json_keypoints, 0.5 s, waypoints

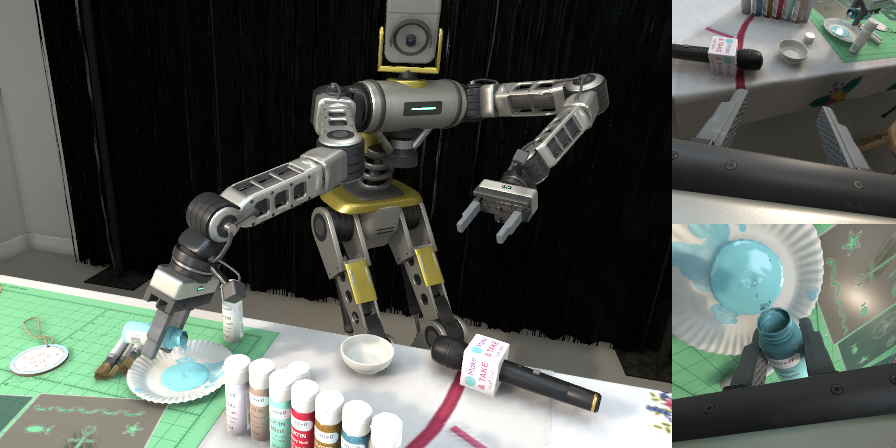R 417 -708 52, 1 -44 -90, 66 -67 34, 31. L 465 -126 159, 28 -86 -42, -95 -31 0, 70. Camera 1096 -808 481, -81 47 -34, 49 87 3
{"right": {"points": [415.7, -654.6, 159.7, 399.9, -691.0, 43.6, 433.3, -725.0, 60.9]}, "left": {"points": [430.9, -22.3, 210.1, 422.1, -139.6, 159.2, 507.5, -111.7, 159.5]}}

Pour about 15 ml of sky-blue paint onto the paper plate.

{"right": {"points": [400.5, -670.2, 168.1, 403.9, -689.5, 47.4, 432.6, -723.5, 62.8]}}
